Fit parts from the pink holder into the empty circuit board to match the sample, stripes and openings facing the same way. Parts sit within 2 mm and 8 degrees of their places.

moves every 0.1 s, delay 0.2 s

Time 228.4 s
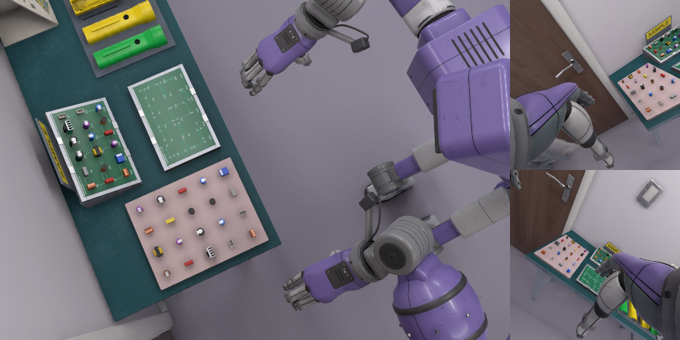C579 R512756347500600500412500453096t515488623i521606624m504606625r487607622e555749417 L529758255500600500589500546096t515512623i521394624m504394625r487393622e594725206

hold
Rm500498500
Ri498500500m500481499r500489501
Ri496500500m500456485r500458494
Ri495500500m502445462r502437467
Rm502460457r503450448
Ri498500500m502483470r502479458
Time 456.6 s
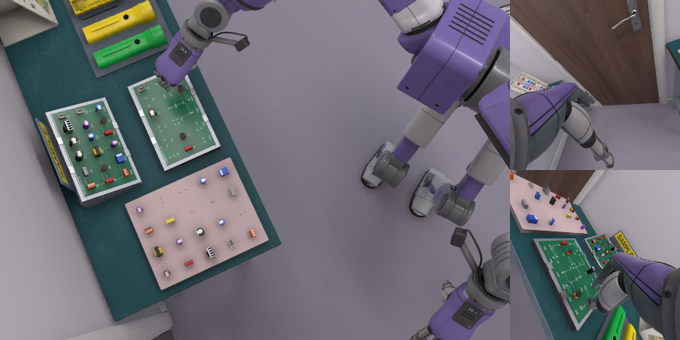C579 R457798361483598508437496422010t515530624i515564625m507544574r490540566e534707396 L578757237501600500553500585096t515512623i521394624m504394625r487393622e649745227

hold
hold
hold
hold
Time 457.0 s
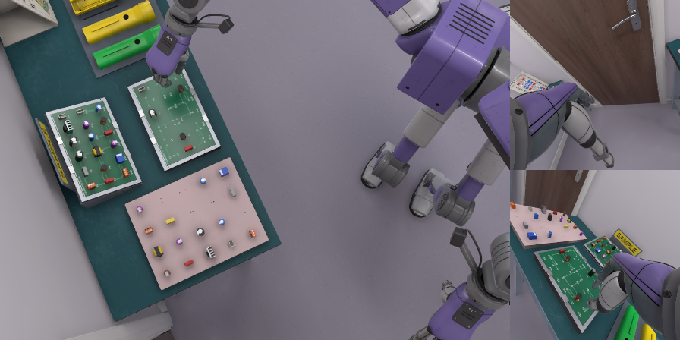C579 R457797362497600496437495422010t515530624i515564625m507544574r490540566e532711397 L578757237501600500553500585096t515512623i521394624m504394625r487393622e649745227

hold
R502500496500503500500t500496500i500503500
R505501490500509500500
R511501479500519500500
R517500470500528500500
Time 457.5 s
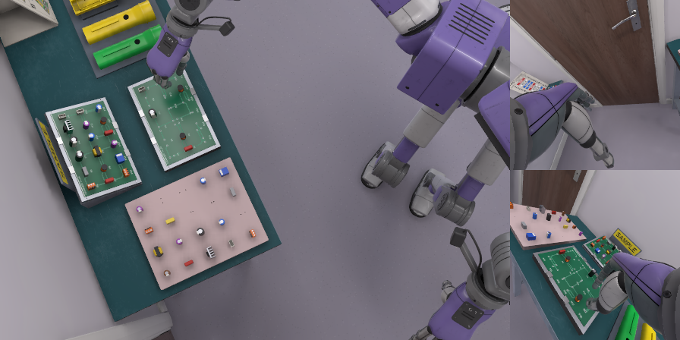C579 R457797360497600496435495424012t514528624i515565625m507544574r490540566e532711396 L578757237501600500553500585096t515512623i521394624m504394625r487393622e649744227

R520500465500534500500i500501500
R521500463500536500500
R521501462500536500500
R520501462500535500500
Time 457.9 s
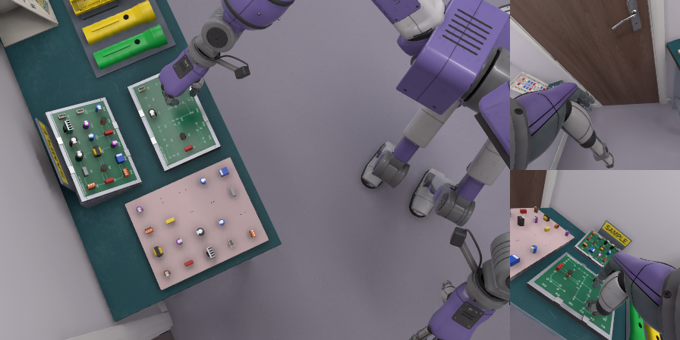C579 R464797348496600498409495458015t514526624i515567625m507544574r490540566e533699385 L578757237501600500553500585096t515512623i521394624m504394625r487393622e649744227

R520501462500536500500e501487435
R520501462500536500500e498498455
R521502464500536500500e493507471
R521502464500536499500e487515478
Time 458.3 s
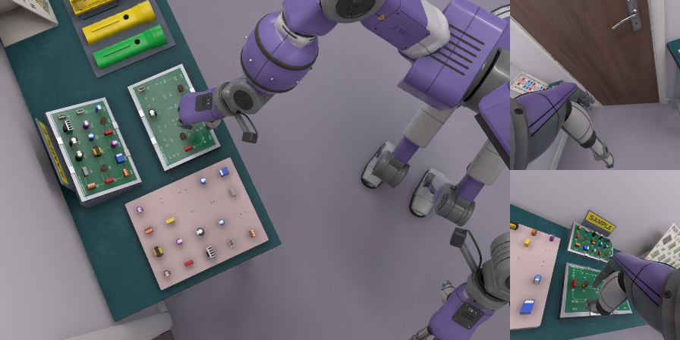C579 R472798332495600500400495509015t514526624i515567625m507544574r490540566e533689357 L578757237501600500553500585096t515512623i521394624m504394625r487393622e649744227

R521501463500536499500e483521480
R520501462500536499500e481526478
R521501462500536499500e481529475
R520501464500535499500e483531473
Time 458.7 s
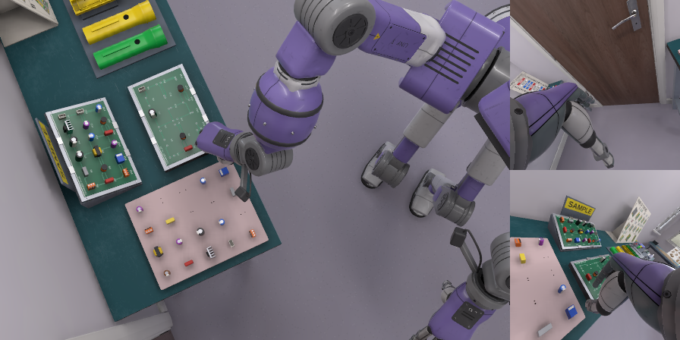C579 R481798316496600502418495557015t515526624i515568625m507544574r490540566e528695347 L578757237501600500553500585096t515512623i521394624m504394625r487393622e649745227

R516503470500529500500e487528476
R511507479500521500500e491524481
R506512489500511500500e491521491
R502516496e491518499
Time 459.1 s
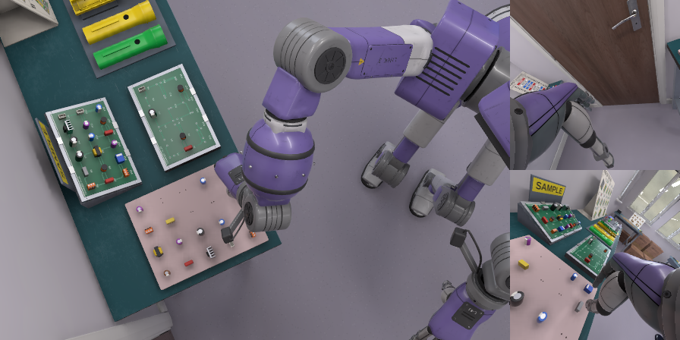C579 R489799303498600504452495588015t515526624i515567625m507544574r490540566e521707336 L578757237501600500553500585096t515512623i521394624m504394625r487393622e649744227

R500514499e492514504
R500509500e494510504
R500504500
R499501500499500500500
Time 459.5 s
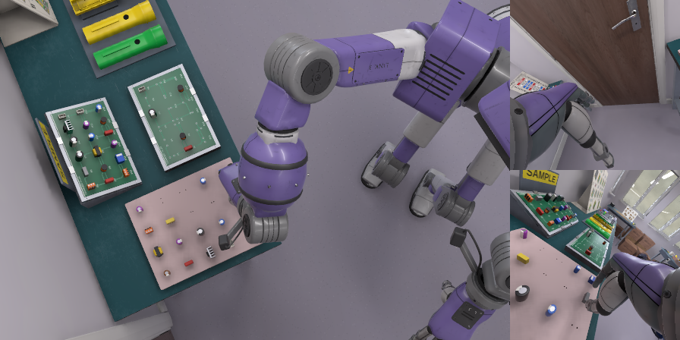C579 R490805301498600504457495590015t515526624i515567625m507544574r490540566e518714334 L578757237501600500553500585096t515512623i521394624m504394625r487393622e649745227

hold
R500500500
hold
hold
